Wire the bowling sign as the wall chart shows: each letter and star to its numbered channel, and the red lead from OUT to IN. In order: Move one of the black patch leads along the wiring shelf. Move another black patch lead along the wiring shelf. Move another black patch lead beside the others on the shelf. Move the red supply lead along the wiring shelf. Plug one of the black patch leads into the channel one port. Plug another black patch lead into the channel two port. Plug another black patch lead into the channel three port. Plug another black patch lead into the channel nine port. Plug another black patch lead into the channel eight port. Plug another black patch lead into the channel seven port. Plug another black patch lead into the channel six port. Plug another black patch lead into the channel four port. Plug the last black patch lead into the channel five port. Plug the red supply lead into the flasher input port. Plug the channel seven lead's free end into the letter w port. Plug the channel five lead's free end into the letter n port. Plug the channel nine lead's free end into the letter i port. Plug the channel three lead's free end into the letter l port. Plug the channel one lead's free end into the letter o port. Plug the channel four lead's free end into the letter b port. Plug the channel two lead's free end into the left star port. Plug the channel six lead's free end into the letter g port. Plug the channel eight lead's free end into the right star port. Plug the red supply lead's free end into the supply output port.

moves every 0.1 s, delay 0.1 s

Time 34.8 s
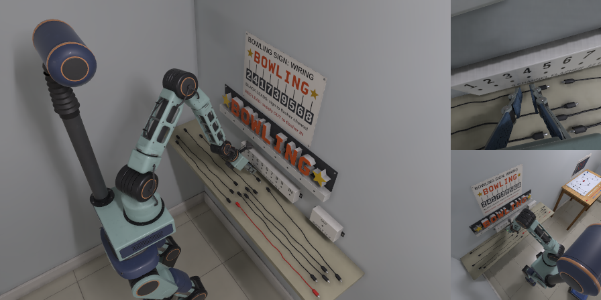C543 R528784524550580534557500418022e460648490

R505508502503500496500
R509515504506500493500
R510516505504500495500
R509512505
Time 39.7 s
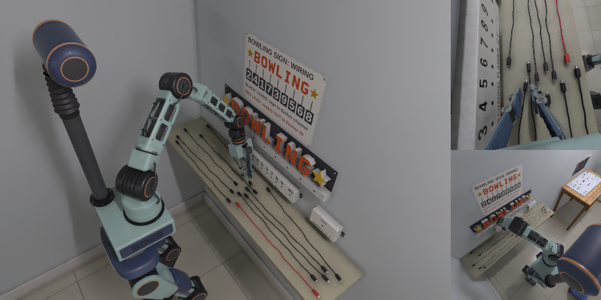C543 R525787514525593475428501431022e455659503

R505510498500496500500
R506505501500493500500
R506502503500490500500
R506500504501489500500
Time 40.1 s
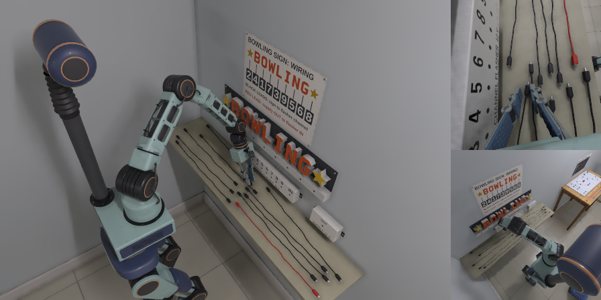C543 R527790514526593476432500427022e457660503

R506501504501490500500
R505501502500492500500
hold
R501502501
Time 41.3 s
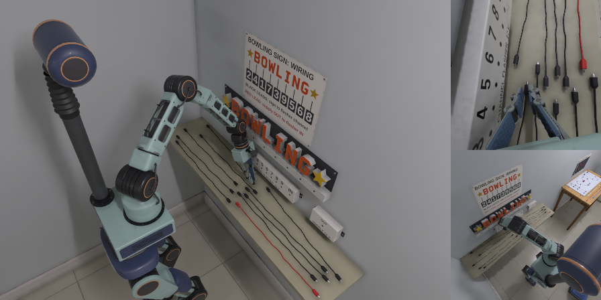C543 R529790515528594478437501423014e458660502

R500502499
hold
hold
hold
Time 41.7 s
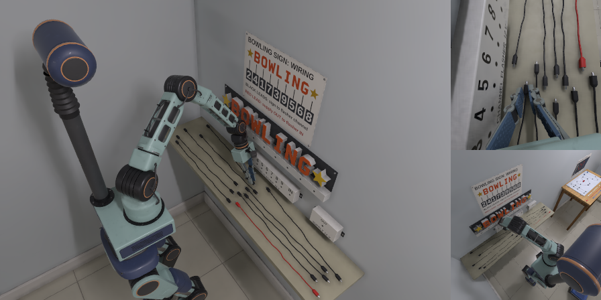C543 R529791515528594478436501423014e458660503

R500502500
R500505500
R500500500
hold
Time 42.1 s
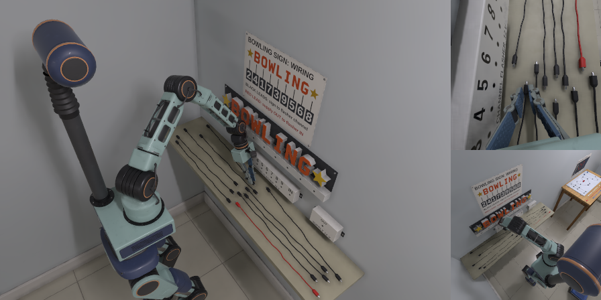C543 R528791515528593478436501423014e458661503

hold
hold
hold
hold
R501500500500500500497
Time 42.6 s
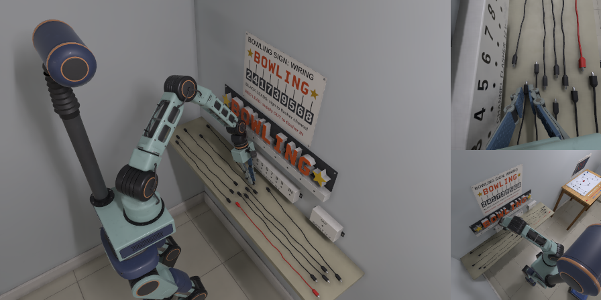C543 R529791515528594478436501423014e457660503

hold
hold
hold
hold
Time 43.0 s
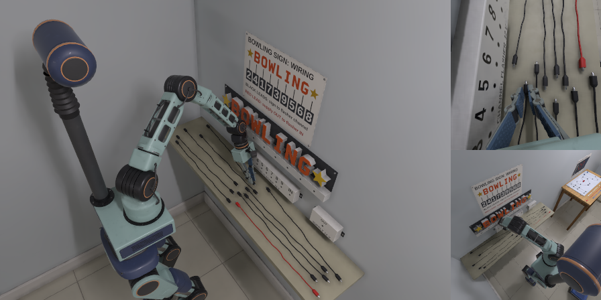C543 R529791515528594478436501423012e458660503

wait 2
R500501500
R500503500
R500504500
R500505500
hold
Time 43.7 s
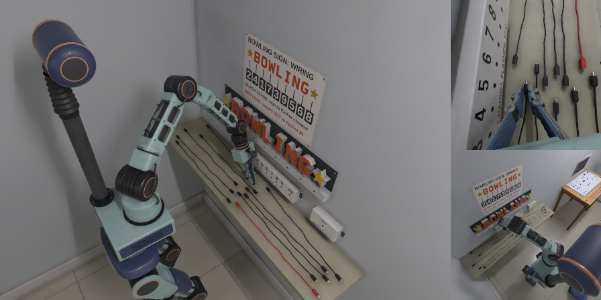C543 R529791515528593478436501423012e458661503

hold
hold
hold
R500500500500500500500
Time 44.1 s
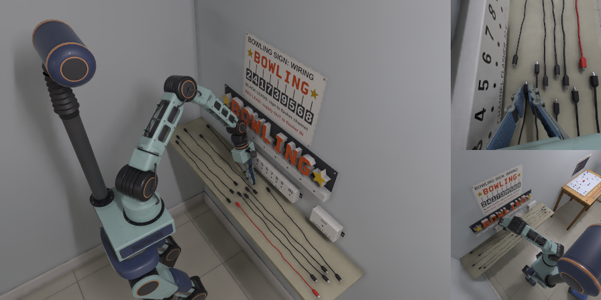C543 R529791515528593478436501423012e458661503

hold
hold
R500501500
R500501500500500500504
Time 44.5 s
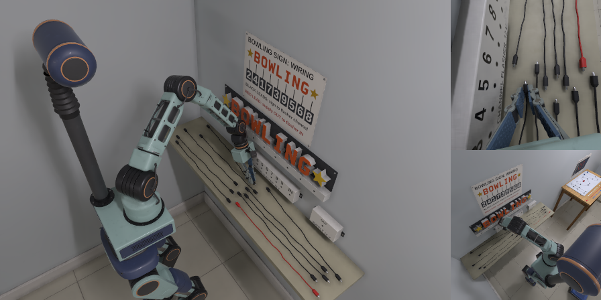C543 R529791515528593478436501423012e457661503

hold
hold
hold
hold
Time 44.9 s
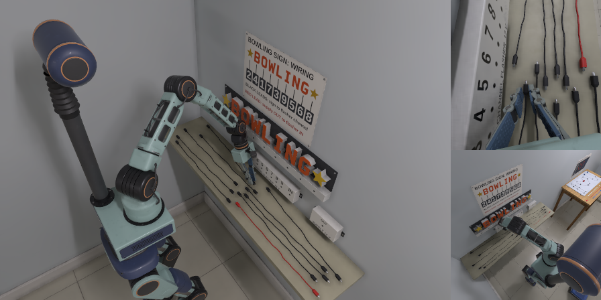C543 R529791515528593478436501423016e457661503

hold
R500501500
R500505500
R499508500
R500500500
R500501500
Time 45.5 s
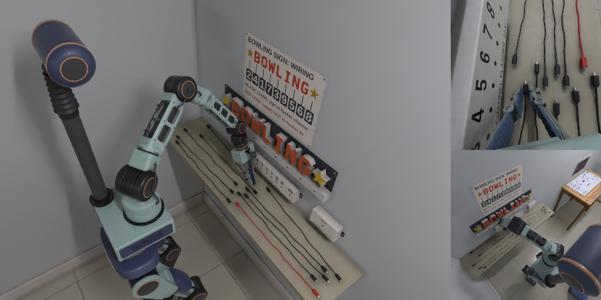C543 R529792515528593478436501423016e457661503

hold
hold
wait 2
R500502500500500500492
R500503500500500500492
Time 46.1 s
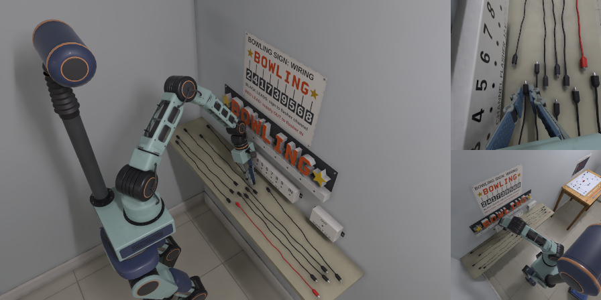C543 R529792515528593478436501423016e457661503

R500503500500500501492
R500503501500500501487
hold
hold
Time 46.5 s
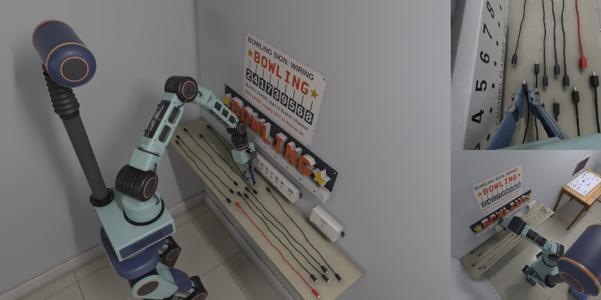C543 R529792515528593478436500423011e458661503

R499494501500498500500
R498485502500495500500
R495480504500488500500
R490482507500480500500
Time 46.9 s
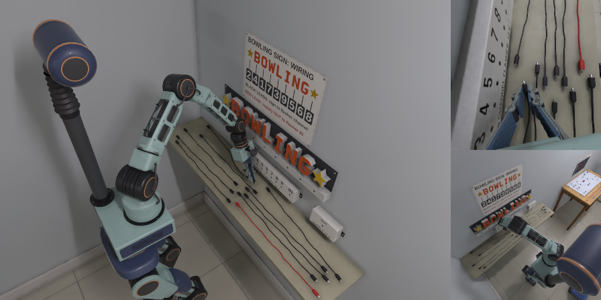C543 R528788515529593479441501419011e457659502

R486484511500475500500
R484484514500472500500
R483484515500471500500
R482485516500470500500
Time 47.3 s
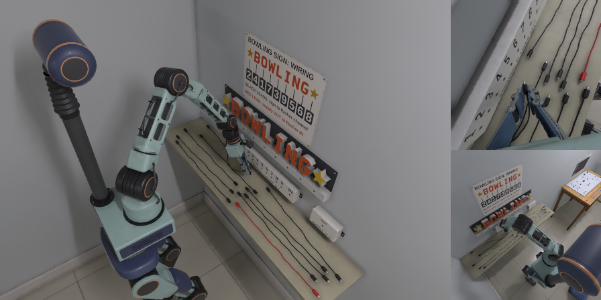C543 R521779521536593494482501402011e450647494

R481486518500471501500
R482486519500471501500
R483487520500470501500
R484489520500471500500
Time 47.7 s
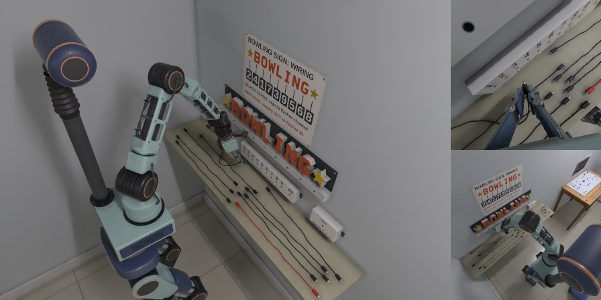C543 R514774528535593508521500402011e449641487

R488492520500475500500
R493496518500480501500
R502502516501487501500
R508506513501494500500
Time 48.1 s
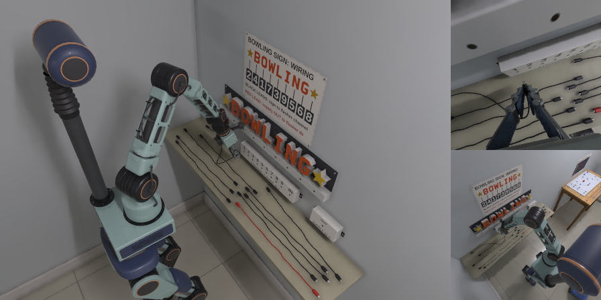C543 R510771536531593519554500416011e453638480

R506506507
hold
hold
hold
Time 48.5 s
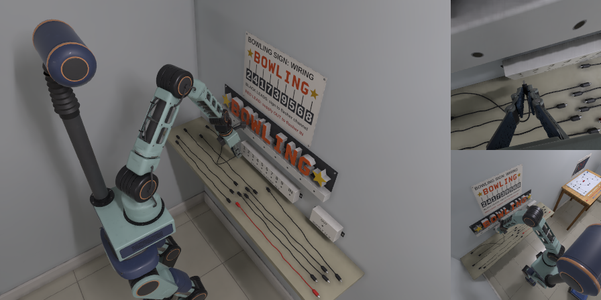C543 R512773539530593521556500417011e457640481

hold
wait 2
R501497502500499500500
R503495503500498500500
R505496503
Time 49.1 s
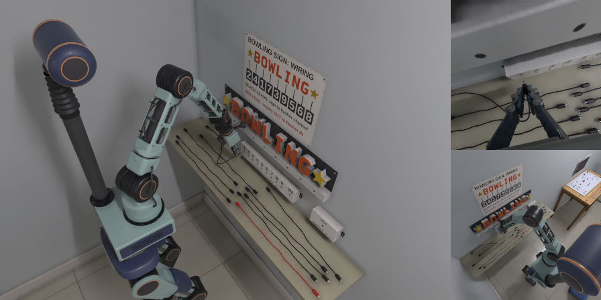C543 R512772540530593521557500418011e457640481

R506498504
R506500505
R506500504
R507500505
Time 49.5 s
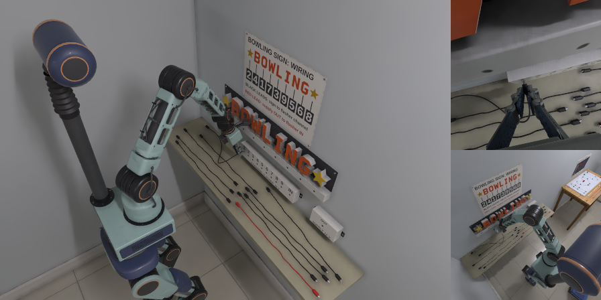C543 R514771541530593521557500418011e459640480

R509499506
hold
R506500505
hold
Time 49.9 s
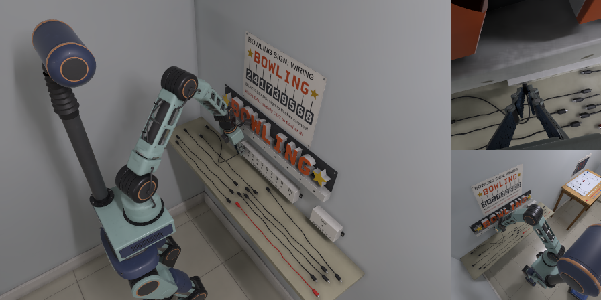C543 R516771542529594520558500418011e461642480

R504499503
R503499503501500499515
R501500502501500499511
R498501499
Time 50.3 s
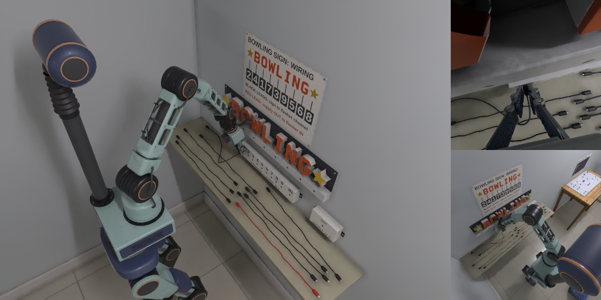C543 R517771543530593521558500418018e461642480

R497500498
R498498499
R497490498
R496480495500501500500
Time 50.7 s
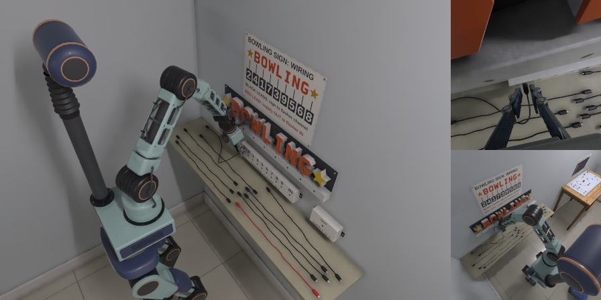C543 R516771542530593521558500418022e460641480

R496475489500510500500
R498477483500520501500
R502484475500527501500
R507490468499531500500e485494500
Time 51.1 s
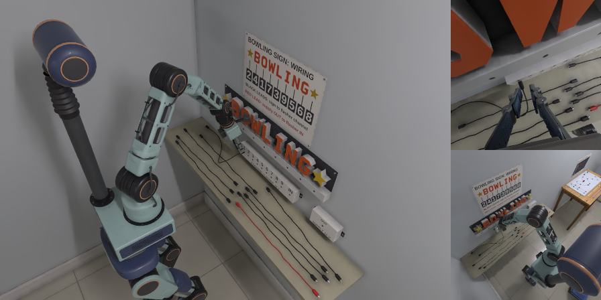C543 R514761536533593516540501408022e453636476

R509498466499532500500e490499504
R511504467500532500500
R512510468499532500500
R513513470499531500500
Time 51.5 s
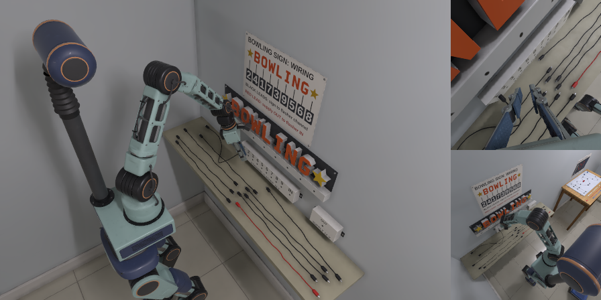C543 R518761522536593499493502400022e448635478

R514517472499531500500
R514519475500531500500
R514522478500532500500
R514523480499531500500
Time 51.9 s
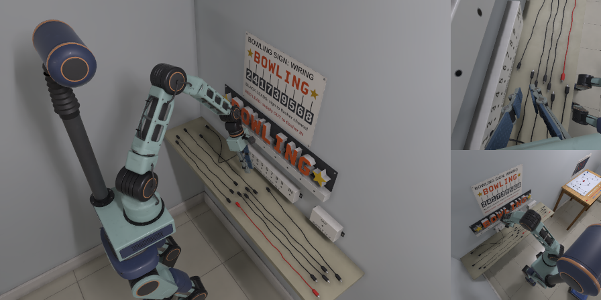C543 R524768510530594482447501415022e451641486

R512524484499527500500
R509523488500521499500
R506521492500512499500
R504519496
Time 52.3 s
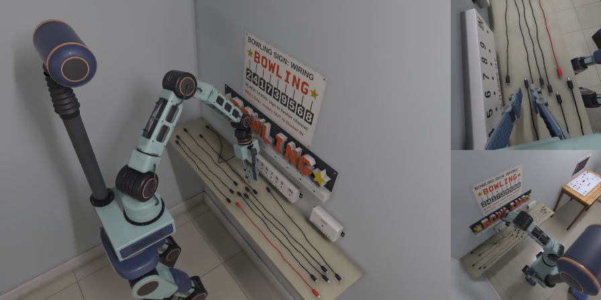C543 R529780503521593471419500441022e459653495

R502512498
hold
hold
hold
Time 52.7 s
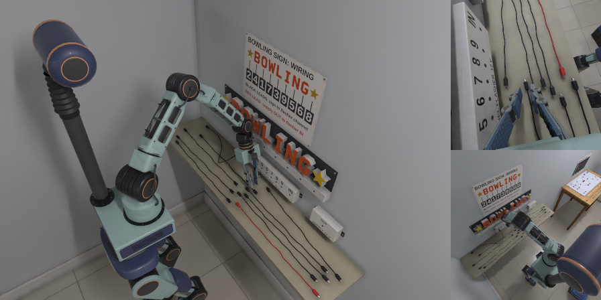C543 R530783503521593471419501441022e461655496

R501506498500499500497
R501513496
R502517495500499500500
R503516496
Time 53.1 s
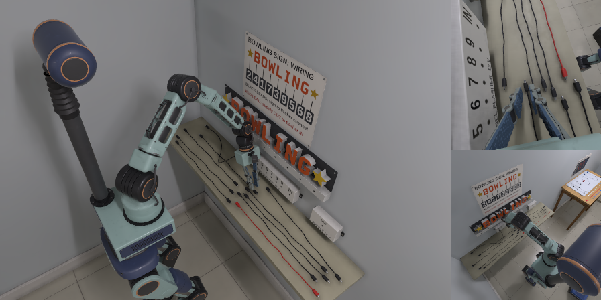C543 R531787501522593472420501440019e462657497

R504510498
R504504501
R503501502
R502500502
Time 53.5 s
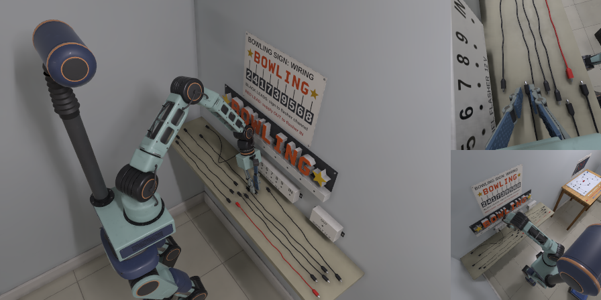C543 R532790501522593472420501440019e464659498

R500500503
R499501504
hold
hold
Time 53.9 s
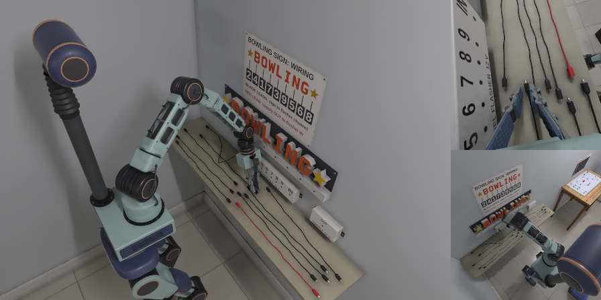C543 R532790502522593472420501440019e464660498

hold
hold
hold
R499500500500500500481
hold
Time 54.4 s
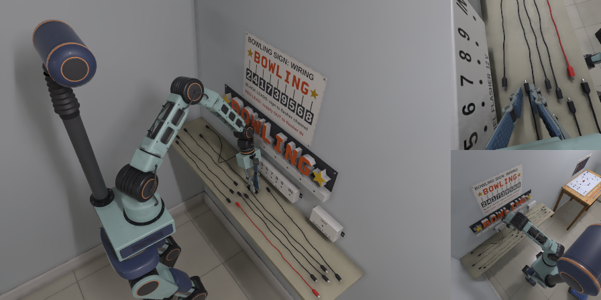C543 R532790502522593472420501440019e464660498

R500500500
hold
hold
hold
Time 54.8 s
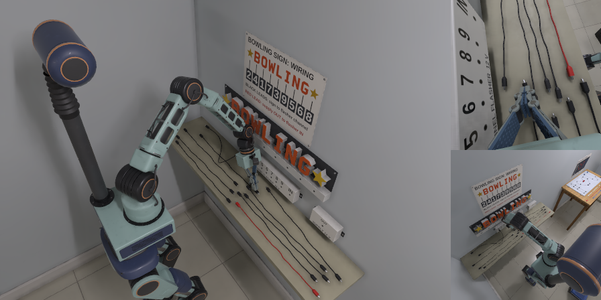C543 R532790502522593472420501440000e464660498

hold
hold
hold
R500501500500500500516
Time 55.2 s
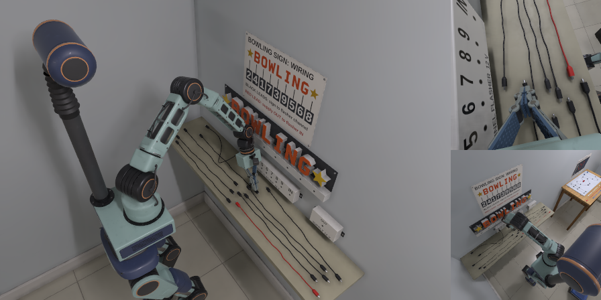C543 R532790502522593472420501440000e464660498

hold
R500501499
hold
hold
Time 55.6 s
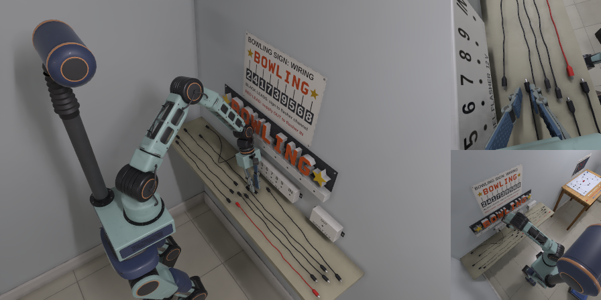C543 R532790502522593472420501440022e463660498

hold
R500496501
R500489501
R500482500
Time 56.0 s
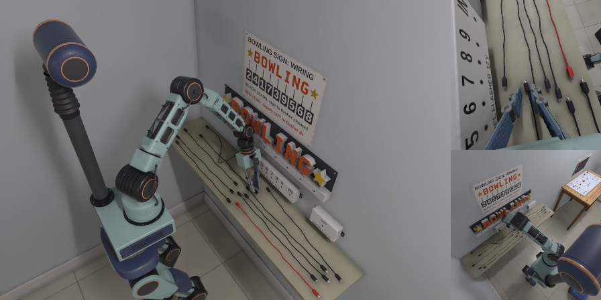C543 R532789502522593472420501440022e463659498

R500479499
R501482500
hold
hold
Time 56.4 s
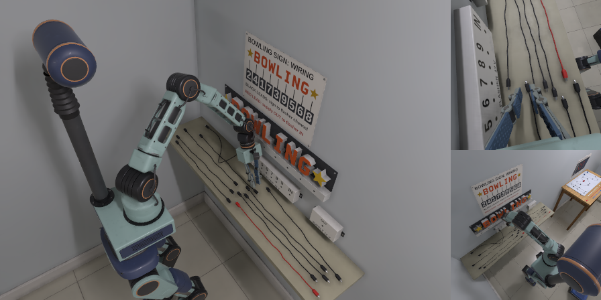C543 R532781502522593472420501440022e461654495

hold
R500500500
R501501498500500500496
R506507489500499500500
R511513481500498500500
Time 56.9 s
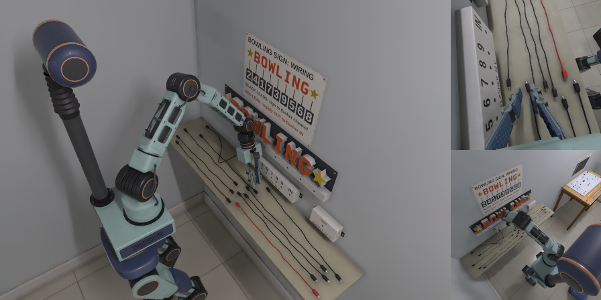C543 R532782502522593472420501440021e461654495

R512517483
R508518490
R504515497
R501509500
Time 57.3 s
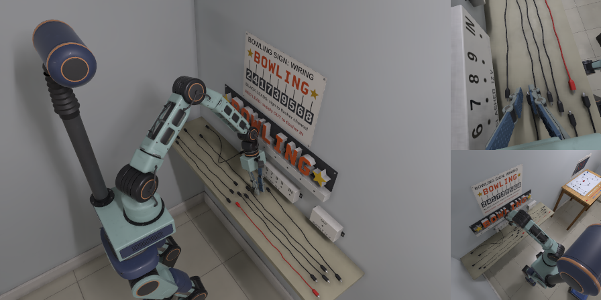C543 R537788496522593472421500439018e466658495

R497505502
R495502504
R493500507
R492499510e496498501
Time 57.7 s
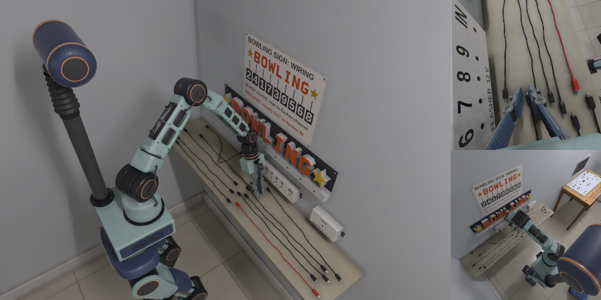C543 R535791497522593472421501439018e466660497

R492499511
R493500510
R496501506
R499502502
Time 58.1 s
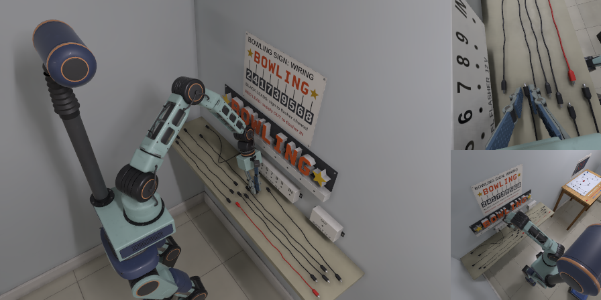C543 R532791501523593472421501438018e464659498

hold
hold
hold
hold
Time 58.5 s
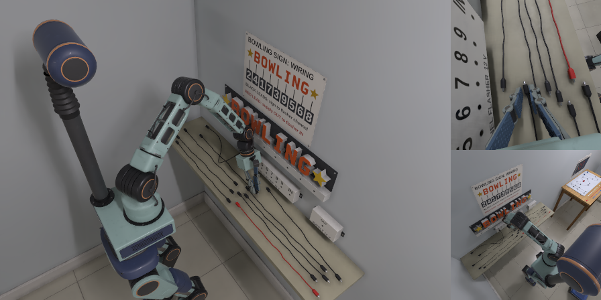C543 R532791501522593472421501439018e464660498

R500500500500500500482
R500501500
hold
hold
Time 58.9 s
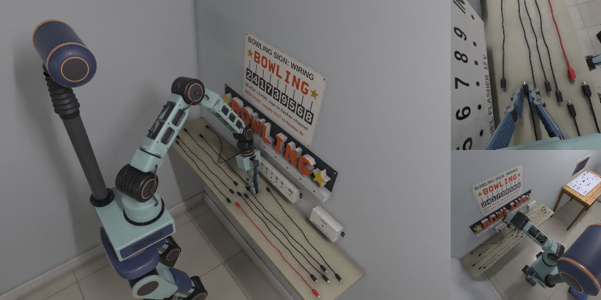C543 R532792501522593472421501439011e465660498

hold
hold
hold
hold
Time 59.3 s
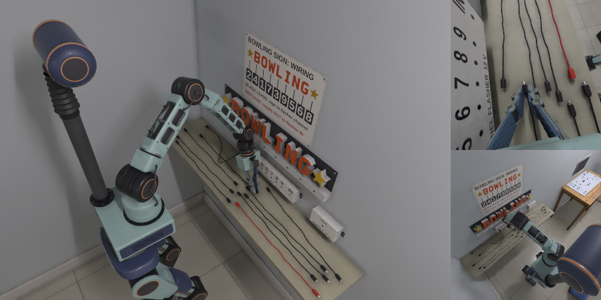C543 R532792501522593472421501439011e464660498

R499491501500498500500
R498481502500495500500
R495479504500488500500
R491482507500480500500
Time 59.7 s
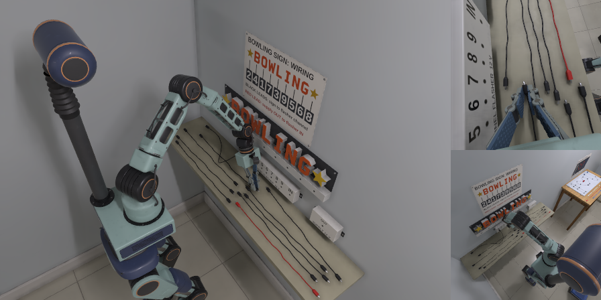C543 R531786502524593474425501434011e463657496

R488483511500475500500
R487482513500472500500
R485483515500470501500
R484484516500471501500
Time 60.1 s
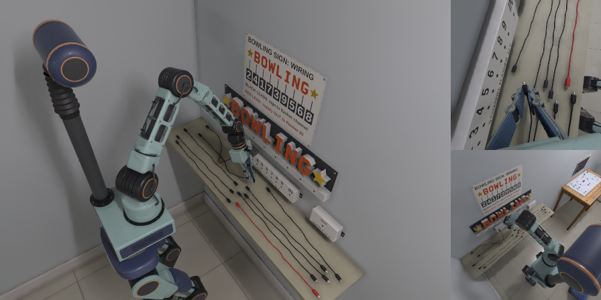C543 R525778508534593487462501407011e455644488

R484484517500471500500
R483485519500470500500
R484487520500471501500
R485489521500471501500
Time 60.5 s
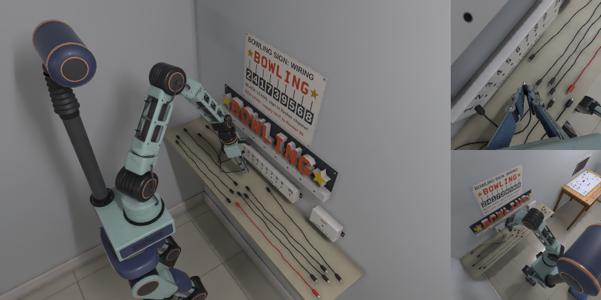C543 R519772515536593501500501400011e451638482

R487492524500471500500
R490495526500471500500
R495500524500474501500
R501503521501479501500
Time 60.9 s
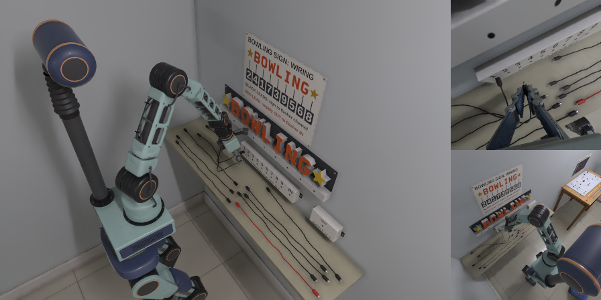C543 R514769525533593515543500410011e453635475

R507507517501488500500
R509508514
R506505508
R502501502500500500500
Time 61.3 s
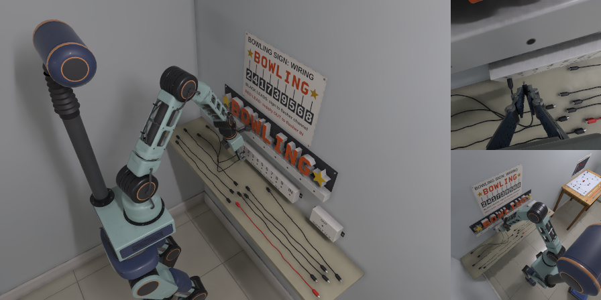C543 R517772532530593520556500417011e461639475

hold
hold
R502500502
R505500503
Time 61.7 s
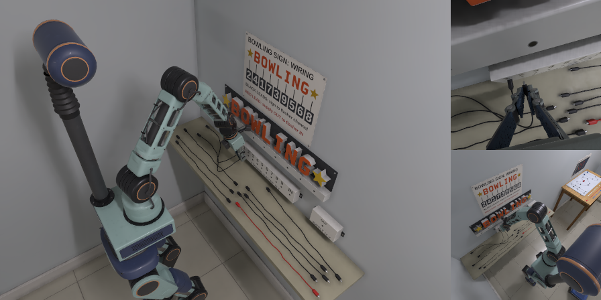C543 R517771532530593520556500417011e461639474

R506500504
R506499504
R506499503
R507500504
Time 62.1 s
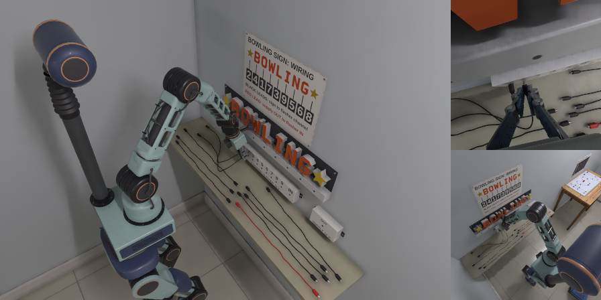C543 R519771534530593520556500417011e463640475

R508500506
R509500506
R508500505
hold
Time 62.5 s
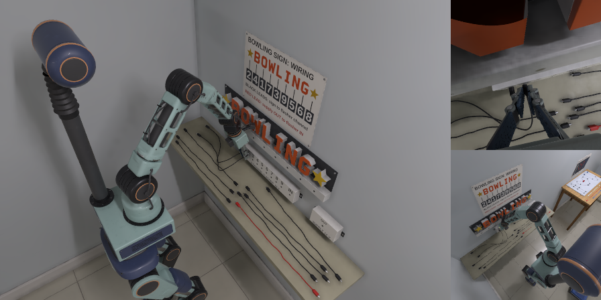C543 R521771535529594520556500417011e465641475

hold
R504500503
R504500503501500499514
R502500502501500499511
